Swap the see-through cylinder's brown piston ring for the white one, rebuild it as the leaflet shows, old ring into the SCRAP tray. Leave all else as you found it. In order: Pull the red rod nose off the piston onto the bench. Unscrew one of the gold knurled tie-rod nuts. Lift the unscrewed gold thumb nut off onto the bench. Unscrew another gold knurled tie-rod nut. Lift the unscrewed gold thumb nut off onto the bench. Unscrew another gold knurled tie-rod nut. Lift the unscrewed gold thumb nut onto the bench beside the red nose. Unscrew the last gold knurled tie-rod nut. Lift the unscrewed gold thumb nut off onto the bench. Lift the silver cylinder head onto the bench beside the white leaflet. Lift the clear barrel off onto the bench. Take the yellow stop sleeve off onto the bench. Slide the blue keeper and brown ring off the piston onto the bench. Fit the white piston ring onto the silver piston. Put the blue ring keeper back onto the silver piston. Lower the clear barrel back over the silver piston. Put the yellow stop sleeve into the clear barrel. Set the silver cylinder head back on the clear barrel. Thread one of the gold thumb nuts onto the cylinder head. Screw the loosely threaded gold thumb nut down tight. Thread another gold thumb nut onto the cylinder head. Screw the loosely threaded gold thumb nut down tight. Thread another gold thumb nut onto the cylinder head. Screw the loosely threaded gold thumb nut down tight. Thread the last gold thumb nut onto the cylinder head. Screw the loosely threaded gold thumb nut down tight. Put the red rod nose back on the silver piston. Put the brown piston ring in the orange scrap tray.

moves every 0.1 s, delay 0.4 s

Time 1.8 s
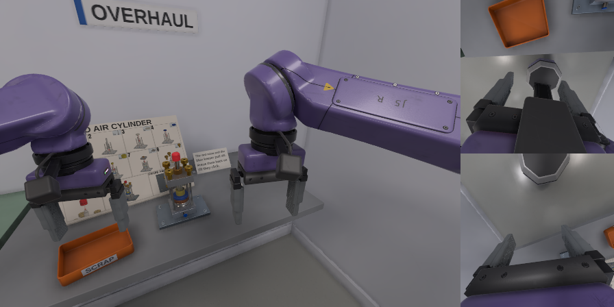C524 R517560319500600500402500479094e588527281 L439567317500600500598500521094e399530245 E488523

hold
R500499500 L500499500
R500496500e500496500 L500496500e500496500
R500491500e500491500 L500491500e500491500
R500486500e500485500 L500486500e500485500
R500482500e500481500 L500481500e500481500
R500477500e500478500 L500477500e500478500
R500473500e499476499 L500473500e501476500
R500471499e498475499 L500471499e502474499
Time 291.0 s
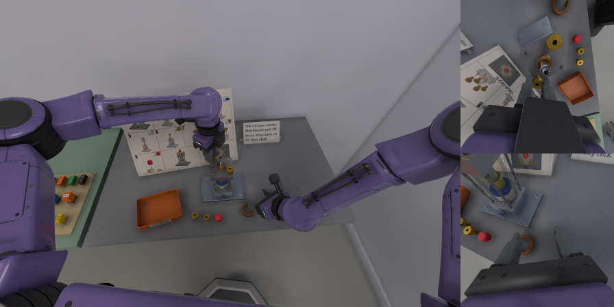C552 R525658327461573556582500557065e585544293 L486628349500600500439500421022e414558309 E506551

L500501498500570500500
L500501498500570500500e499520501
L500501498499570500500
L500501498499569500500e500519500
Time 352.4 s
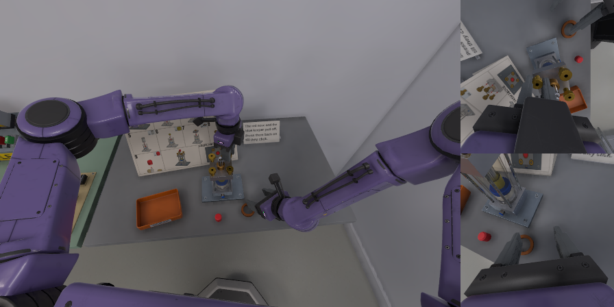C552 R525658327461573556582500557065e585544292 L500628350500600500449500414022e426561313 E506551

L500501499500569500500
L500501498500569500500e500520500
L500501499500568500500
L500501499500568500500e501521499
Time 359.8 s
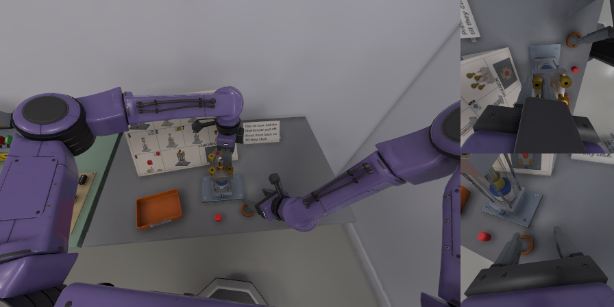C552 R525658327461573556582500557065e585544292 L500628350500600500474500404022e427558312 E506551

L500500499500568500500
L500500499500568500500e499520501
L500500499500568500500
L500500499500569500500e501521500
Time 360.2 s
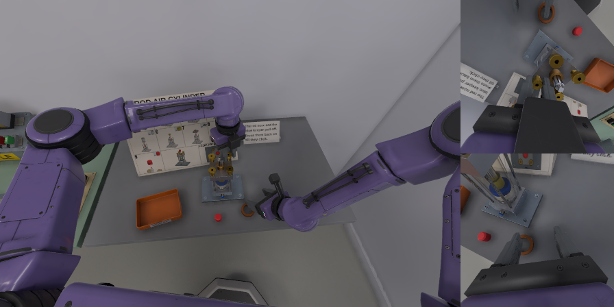C552 R525658327461573556582500557065e585544292 L500628350500600500408500461022e425566313 E506551

L500500499500569500500
L500500499500569500500e501519499
L499500499500569500500
L499500499500559500500e502516499
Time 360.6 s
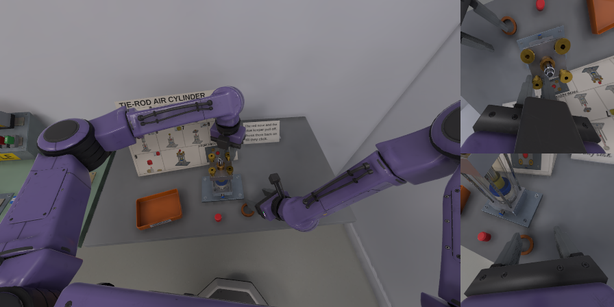C552 R525658327461573556582500557065e585544292 L500628350500600500412500547022e424573313 E506551

L499500499500536500500
hold
L499500499500503500500
hold
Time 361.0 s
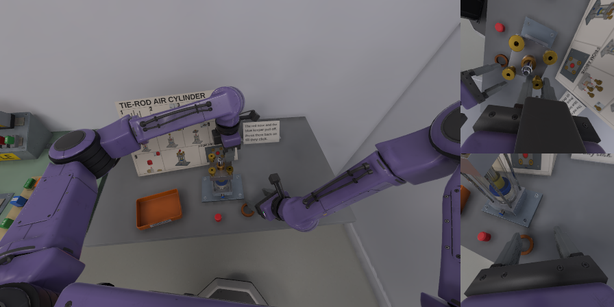C552 R525658327461573556582500557065e585544293 L500629350500600500482500598022e425579313 E506551

hold
L499500499500499500510
L499500499500499500508
L499500499500498500500
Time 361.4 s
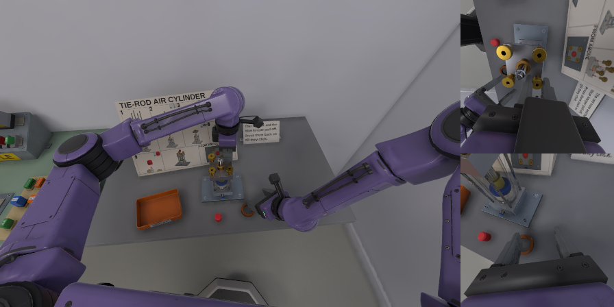C552 R525658327461573556582500557065e585544293 L500629350500600500503500600022e425582313 E506551

L500500500500480500500
L501500500500456500500e499490501
L501499500500439500500
L500499500500433500500e499485501
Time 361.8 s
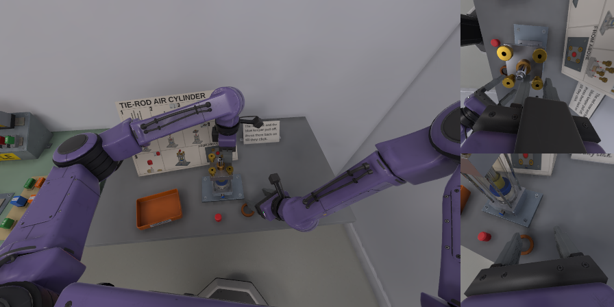C552 R525658327461573556582500557065e585544293 L500629350500600500503500600030e425582313 E506551

L499499500500432500500
L500500500500432500500e500483501
L500500500500432500500
L501500500500433500500e501484500
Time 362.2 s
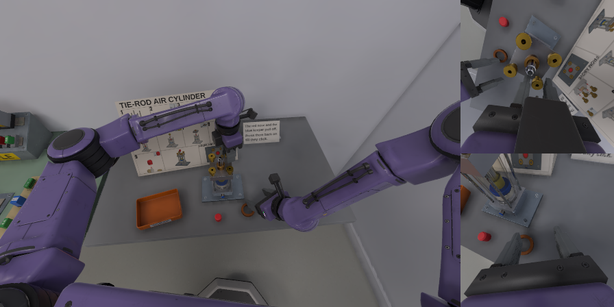C552 R525658327461573556582500557065e585544293 L500629350500600500449500586030e425579313 E506551

L500499500500433500500
L500500499500433500500e501483499
L500500500500432500500
L500500500500432500500e502482498
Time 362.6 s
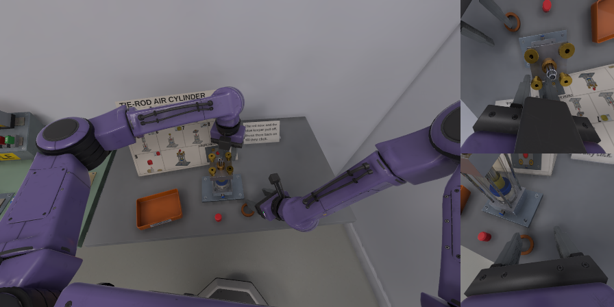C552 R525658327461573556582500557065e585544293 L500629350500600500401500514030e425572314 E506551

L500499500500432500500
L500499499500433500500e505481498
L500499500500433500500
L500499500500433500500e506482497
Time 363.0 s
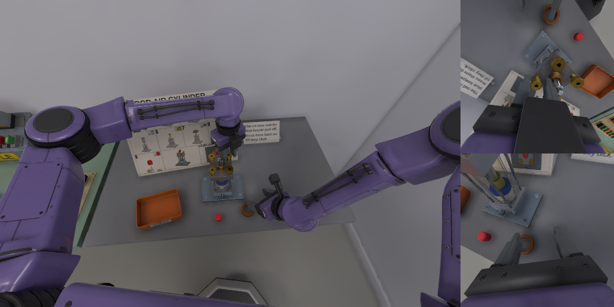C552 R525658327461573556582500557065e585544293 L500629350500600500426500433030e425565313 E506551

L500499500500432500500
L500500500500432500500e507481496
L500500500500432500500
L500500500500433500500e509481495
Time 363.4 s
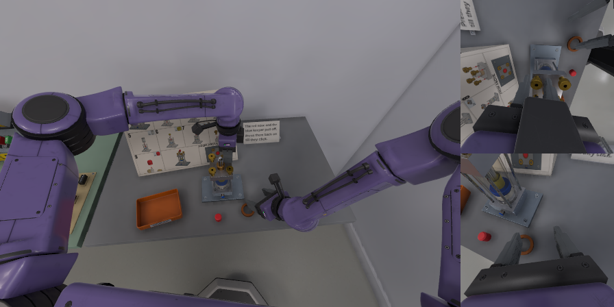C552 R525658327461573556582500557065e585544293 L500629350500600500505500400030e427557313 E506551

L500499500500433500500
L500499500500433499500e511480493
L500499500500432500500
L500500500500433500500e515481492
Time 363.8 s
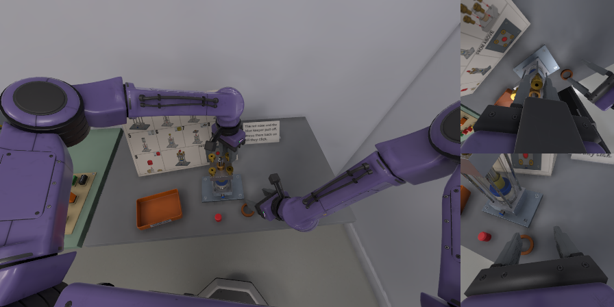C552 R525659327461573556582500557065e585544293 L500629350500600500581500441030e430550311 E506551

L500499500500433500500
L500500500500433500500e516482490
L500499500500432500500
L500500500500432500500
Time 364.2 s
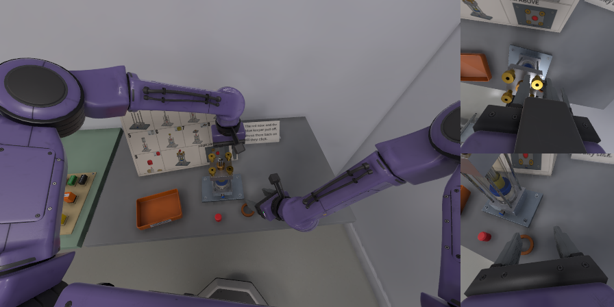C552 R525658327461573556582500557065e585544293 L500629350500600500597500525030e435542308 E506551

L500500499500433500500e534476481
L500500499500435500500e548475474
L500499500501453500500
L500498501501476500470e523491487
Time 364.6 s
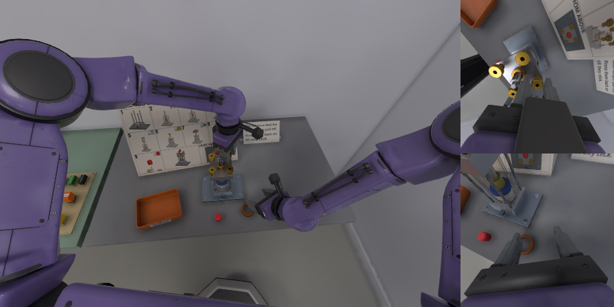C552 R525658327461573556582500557065e585544293 L500628350500600500542500591030e442534305 E506551

hold
hold
hold
L499500499500502500500
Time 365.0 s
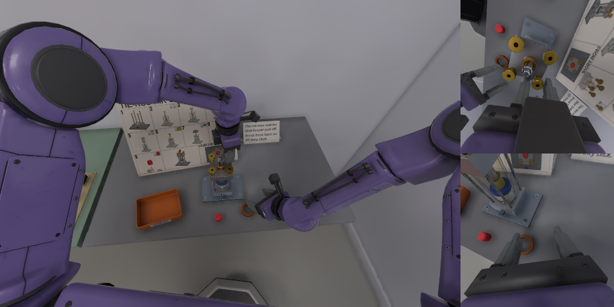C552 R525658327461573556582500557065e585544293 L500629350500600500470500595030e456526297 E506551

L499500499500520500500e500501501
L499500499500542500500
L499500499500559500500
L499500499500564501500
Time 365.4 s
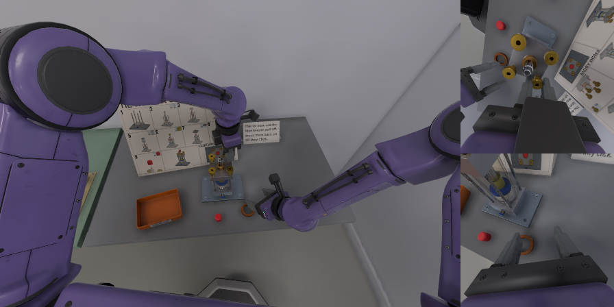C552 R525658327461573556582500557065e585544293 L500629350500600500468500595022e458525295 E506551

L499500499500565500500e475512515
L499500499500565500500
L499500499499565500500
L499500499499565500500e476517514
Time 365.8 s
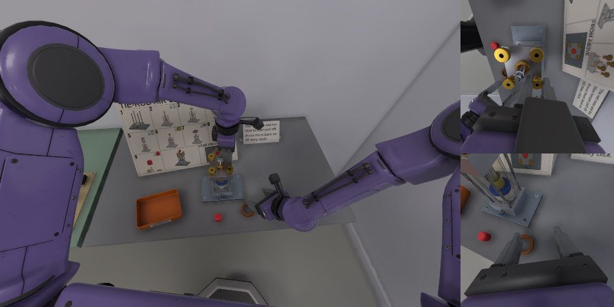C552 R525658327461573556582500557065e585544293 L500629350500600500521500598022e455526297 E506551

L500500499499565500500
L500500499499565500500e477520513
L500500499500565500500
L500500499500564500500e481521511
